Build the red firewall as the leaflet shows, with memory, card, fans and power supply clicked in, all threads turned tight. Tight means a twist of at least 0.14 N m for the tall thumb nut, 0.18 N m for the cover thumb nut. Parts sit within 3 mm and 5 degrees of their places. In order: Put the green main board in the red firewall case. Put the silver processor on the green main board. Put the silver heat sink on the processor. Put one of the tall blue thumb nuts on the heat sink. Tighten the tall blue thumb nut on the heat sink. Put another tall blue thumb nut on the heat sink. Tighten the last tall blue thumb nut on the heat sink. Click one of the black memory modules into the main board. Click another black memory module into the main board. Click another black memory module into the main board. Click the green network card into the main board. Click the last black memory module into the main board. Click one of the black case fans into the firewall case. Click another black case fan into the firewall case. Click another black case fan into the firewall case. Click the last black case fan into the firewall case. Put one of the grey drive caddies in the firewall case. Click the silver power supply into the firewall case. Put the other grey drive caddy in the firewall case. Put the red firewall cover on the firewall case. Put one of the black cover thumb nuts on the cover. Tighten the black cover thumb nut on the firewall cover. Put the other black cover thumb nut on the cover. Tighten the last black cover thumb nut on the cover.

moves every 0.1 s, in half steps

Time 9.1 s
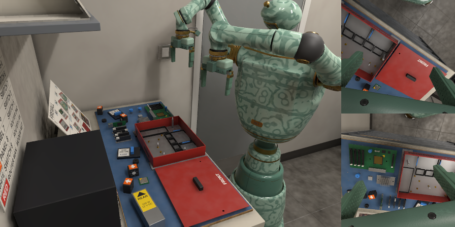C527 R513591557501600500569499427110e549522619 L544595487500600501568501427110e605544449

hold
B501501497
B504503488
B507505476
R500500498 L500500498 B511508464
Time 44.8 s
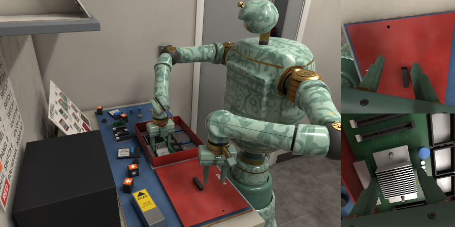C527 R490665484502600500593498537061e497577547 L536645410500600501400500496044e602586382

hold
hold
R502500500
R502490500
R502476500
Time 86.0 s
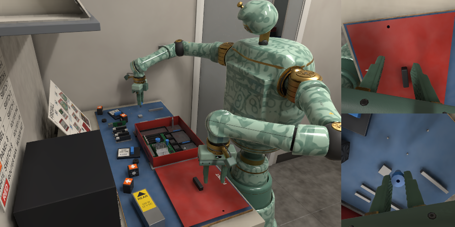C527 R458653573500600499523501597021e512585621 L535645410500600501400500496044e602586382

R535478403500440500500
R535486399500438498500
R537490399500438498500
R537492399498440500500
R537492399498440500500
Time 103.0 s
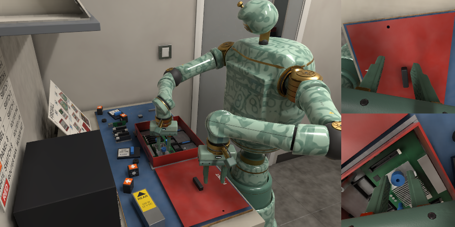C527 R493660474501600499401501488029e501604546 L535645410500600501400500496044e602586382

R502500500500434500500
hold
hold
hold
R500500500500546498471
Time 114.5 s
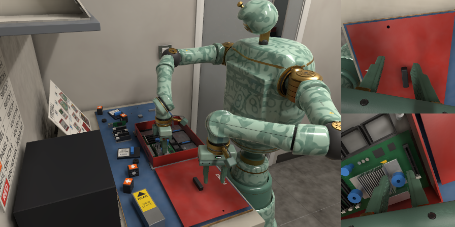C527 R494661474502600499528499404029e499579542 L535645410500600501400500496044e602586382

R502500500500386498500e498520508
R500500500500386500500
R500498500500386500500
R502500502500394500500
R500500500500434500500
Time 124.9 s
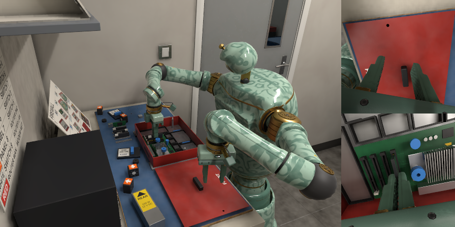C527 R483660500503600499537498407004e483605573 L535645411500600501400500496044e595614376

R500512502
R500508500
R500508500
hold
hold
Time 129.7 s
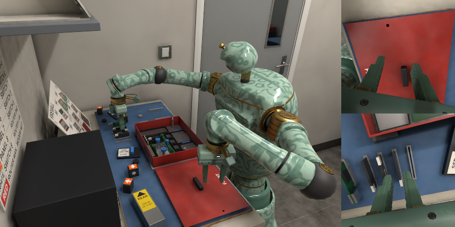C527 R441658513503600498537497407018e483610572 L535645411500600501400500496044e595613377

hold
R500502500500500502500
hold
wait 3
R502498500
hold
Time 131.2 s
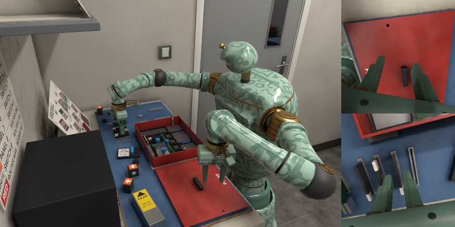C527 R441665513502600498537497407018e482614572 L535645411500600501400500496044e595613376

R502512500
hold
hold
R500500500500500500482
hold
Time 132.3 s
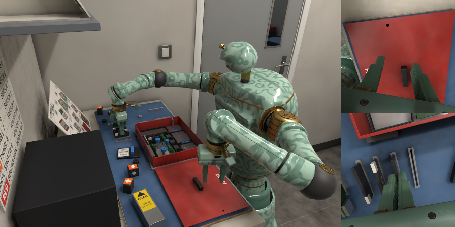C527 R441665513502600498537497407004e482614572 L535645411500600501400500496044e595613376

R508446498
R520430497
R544434491
R568448486
R586468482
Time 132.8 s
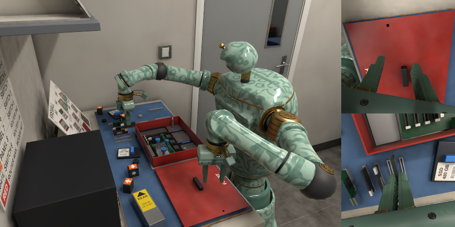C527 R452650510501600498537498407004e484605574 L535645411500600501400500496044e595613377

R599486479e506484518
R603500477e504490512
R601508479e502494506
R590522482
R574534484
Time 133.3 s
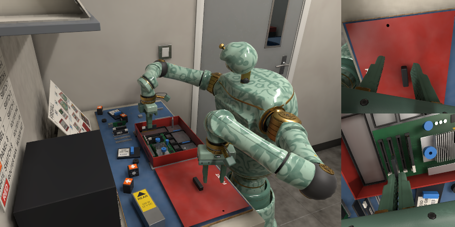C527 R478652505502600499537498407004e485602577 L535645411500600501400500496044e595614376

R544540491
R518538496
R504522500500500500500
R502506500
hold
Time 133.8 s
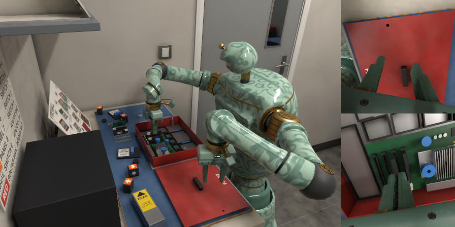C527 R482658504502600499537498407004e484605577 L535645411500600501400500496044e595614376

hold
hold
R500504502
R498510502498500500500
R498512502
R500512500
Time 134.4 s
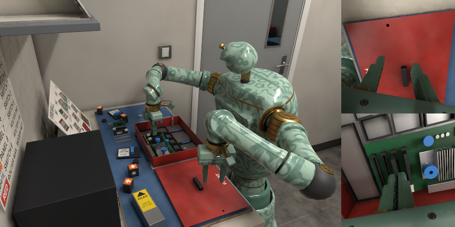C527 R481660505502600498537497407004e484607577 L535645411500600501400500496044e595614376

R502512500
R500512500
hold
hold
hold
hold
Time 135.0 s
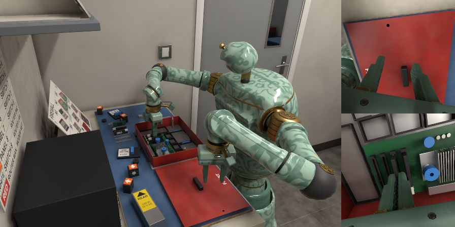C527 R482661504502600498537497407004e484608577 L535645411500600501400500496044e595614376

R500508502
R500510502
R500516502
R500522502
R498524502502500496500
R498526502504500494500
R500526502502500500500
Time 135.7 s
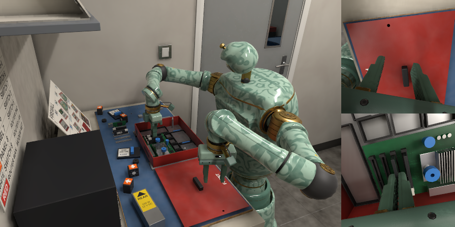C527 R481662504504600499537497407004e483608577 L536645411500600501400500496044e595614376

R500526502498500508500
R500524502500500500500
R498522502504500490500
R500520502502500498500
R500520502498500508500
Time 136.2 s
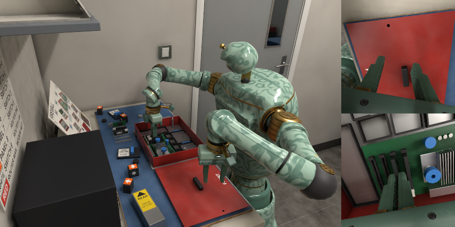C527 R481663504502600498537497407004e483609577 L536645411500600501400500496044e595614376

R500520502500500502500
R498520502504500492500
R500518502502500494500
R500518502498500502500
R500512502
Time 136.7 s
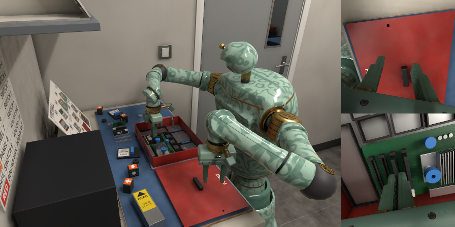C527 R481663504502600497537497407004e484609578 L535645411500600501400500496044e595614376

R500506502500500502500
R500500502500500500500
R500494502498500500500
R500494504
R500496504498500500500
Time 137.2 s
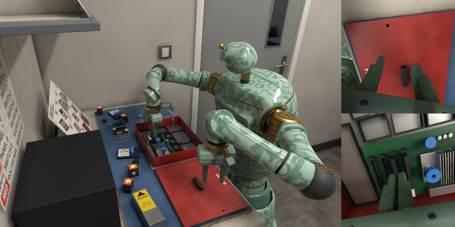C527 R481663505503600496537495407004e484609579 L535645411500600501400500496044e595614376

hold
L502500502
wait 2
R500496504500500500510
R500496504500500500505
hold
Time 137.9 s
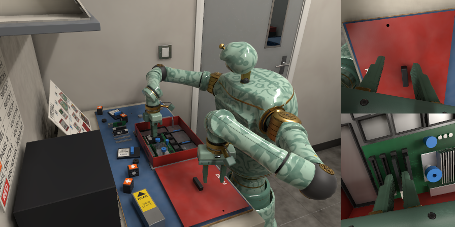C527 R481662505503600495537494407012e484609580 L535645411500600501400500496044e595614376

hold
R500498500
R500488500502500500500
R498474502504500500500
R490460506
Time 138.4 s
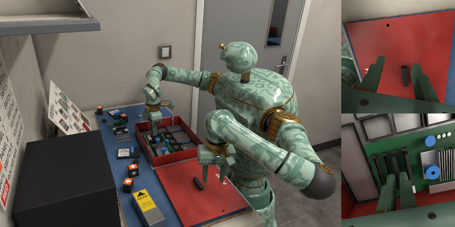C527 R481660505503600497537496407007e484607579 L535645411500600501400500496044e595614376

R478454511
R447464527
R417482542500500500511
R403496552
R399500553502500502500
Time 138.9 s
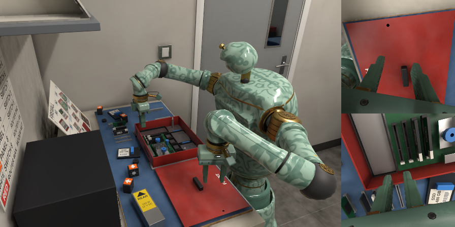C527 R464653513503600497537496407018e485605583 L535645411500600501400500496044e595614376

R399500551
R399500551
R405508548502500502500
R419516542
R449528527
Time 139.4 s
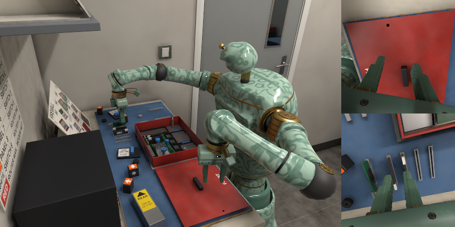C527 R438654526503600498538497407018e484609581 L535645411500600501400500496044e595614376

R478532511
R494522502
hold
hold
hold
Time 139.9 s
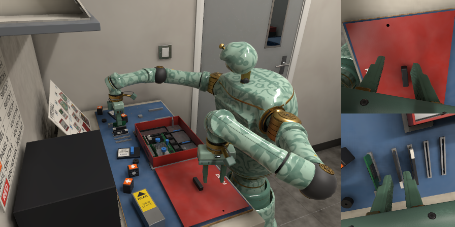C527 R435659527502600498538497407018e484612580 L535645411500600501400500496044e595614376

R502518500
R502534500
R502534500502500500500
R502524500
R502514500
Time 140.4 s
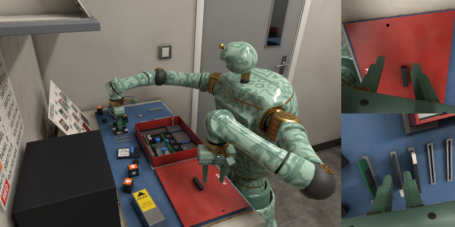C527 R436666527502600499537498407018e483615581 L535645411500600501400500496044e595614376

hold
hold
R500498500500500500482
hold
hold
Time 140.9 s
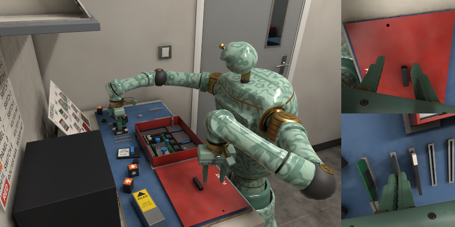C527 R435666527502600499537498407004e483616581 L535645411500600501400500496044e595614376

hold
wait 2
R502484500
R504466500
R514442496
R526428489
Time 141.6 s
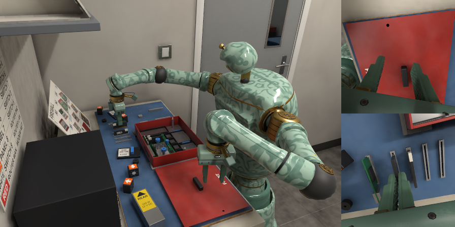C527 R437658526501600499538498407004e484612581 L535645411500600501400500496044e595614376

R553434479
R577450468
R593472462
R601490457e504488506
R605502455
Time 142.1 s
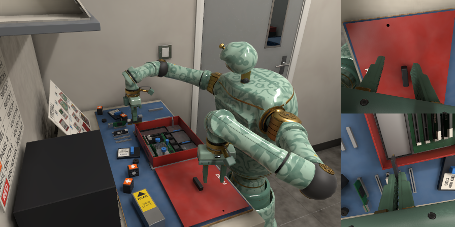C527 R460649517501600499538499407004e485604584 L535645411500600501400500496044e595614376

R605508457
R597520460498500498500
R581532466
R551540477
R524538491
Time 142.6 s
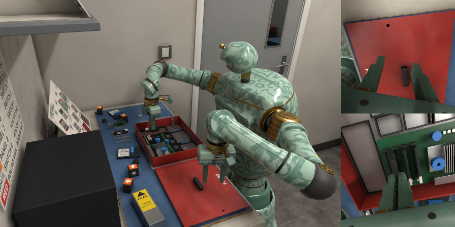C527 R480656509502600499538498407004e485604581 L535645411500600501400500496044e595614376

R508524498
R502508500
hold
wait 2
R500504502
R498510502
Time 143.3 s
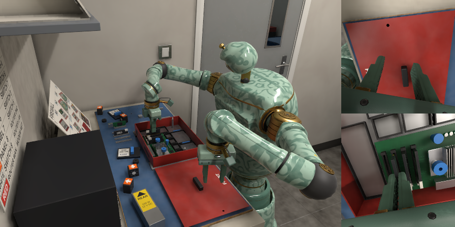C527 R480658509503600499537498407004e485606581 L535645411500600501400500496044e595614376

R498514502
R500514500
R502512500
R500510500
R500510500
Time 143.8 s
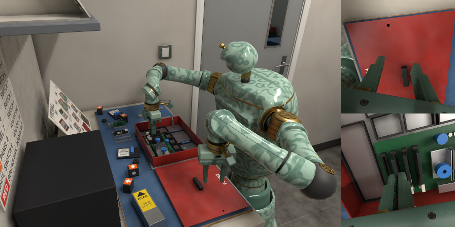C527 R480661509502600499537498407004e484607581 L536645411500600501400500496044e595614377

hold
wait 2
R500508500
R500510500
R500516500
R500522500
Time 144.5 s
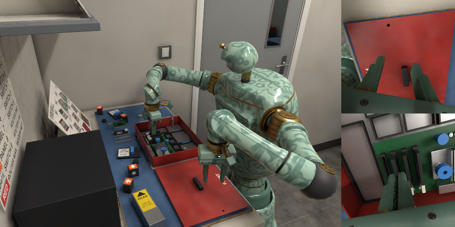C527 R480662509502600499537498407004e484608581 L536645411500600501400500496044e595614376

R500524500502500496500
R498526500502500494500
R500526502500500500500
R502526502498500508500
R500526502500500500500
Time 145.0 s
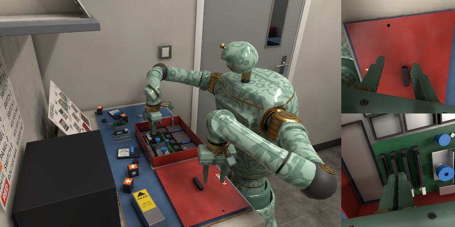C527 R480663509500600498537498407004e484609581 L536645411500600501400500496044e595614376

R498522500504500490500
R500522500502500498500
R500520502498500508500
R500520502498500502500
R498520502502500492500
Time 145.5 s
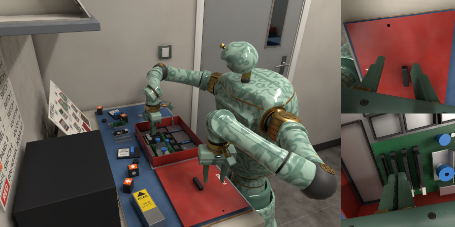C527 R480663509501600498537498407004e484609581 L536645411500600501400500496044e595614376

R500520500502500494500
R500518502500500502500
R500512502
R500506502500500502500
R500500502498500500500
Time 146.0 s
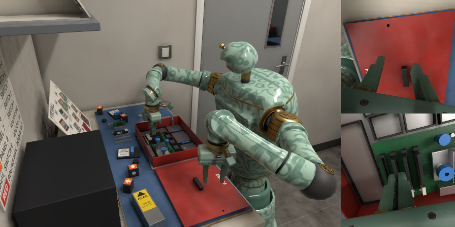C527 R480663509502600498537498407004e484609581 L535645411500600501400500496044e595614376

R500496502
R500496502498500500500
R498496504498500500500
hold
hold
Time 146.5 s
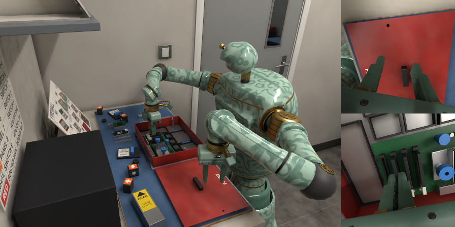C527 R480663509503600496537495407004e484609583 L535645411500600501400500496044e595613376

R500496504500500500510
R500496502500500500505
hold
R500500502
R500498502
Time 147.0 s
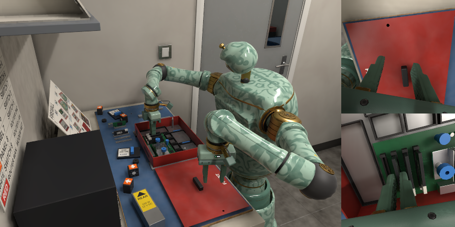C527 R480663509503600496537495407008e484609583 L535645411500600501400500496044e595613377

R500488500502500500500
R500474500504500500500
R494460504
R484456512
R459466529
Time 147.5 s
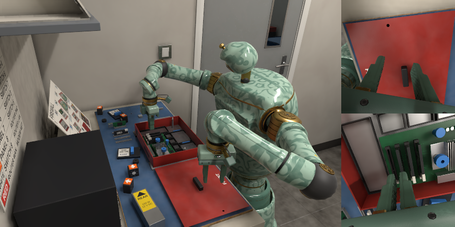C527 R477654511503600498538497407007e485604583 L535645411500600501400500496044e595613376

R435480544500500500514
R419492554
R414498558e503518524
R414500560502500502500e502522518
R414500560
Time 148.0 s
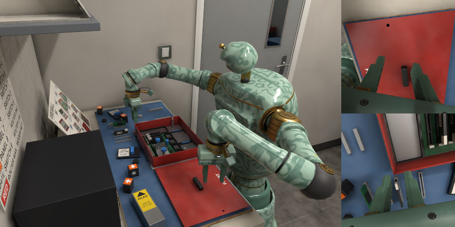C527 R454653525503600498538497407021e486607589 L535645411500600501400500496044e595614376

R414500558
R415502556
R423510550
R437518542
R461528525
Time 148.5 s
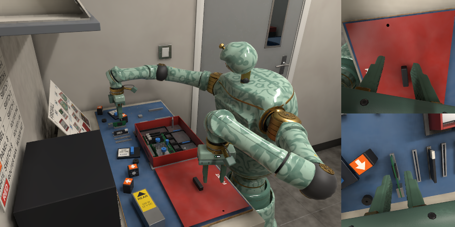C527 R434655538503600497538497407021e485611588 L535645411500600501400500496044e595614376

R484530510
R498520502502500502500
hold
R502500500
hold
R500502500
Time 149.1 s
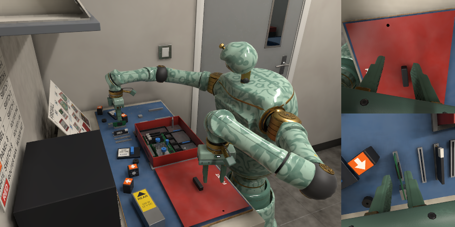C527 R433659539502600498538498407021e485613588 L535645411500600501400500496044e595614376

R502510500
R502522500
R502530500
R502534500
R502528500
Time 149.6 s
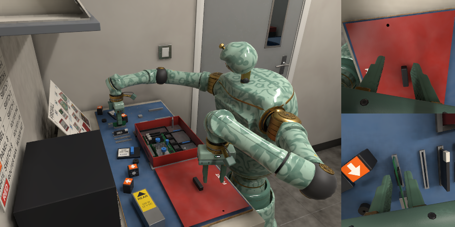C527 R433666539502600498537498407021e485616588 L535645411500600501400500496044e595614376

R500516500
R500506500
hold
hold
R502498500500500500479
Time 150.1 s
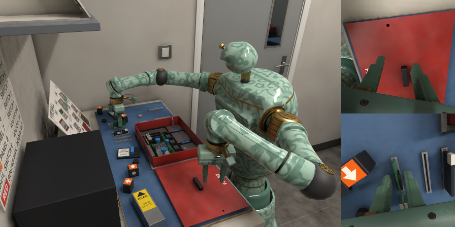C527 R433668539502600498537498407021e485618588 L535645411500600501400500496044e595614376

hold
hold
hold
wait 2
R500484500
R502466500
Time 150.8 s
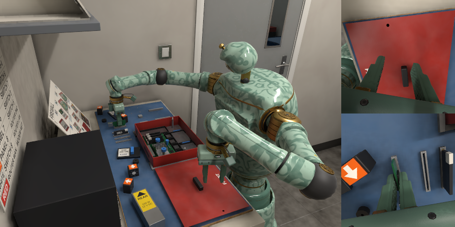C527 R433666539502600498538498407007e485617588 L535645411500600501400500496044e595614376

R512444490
R525432475
R543438453
R562454434
R572474422500500500500
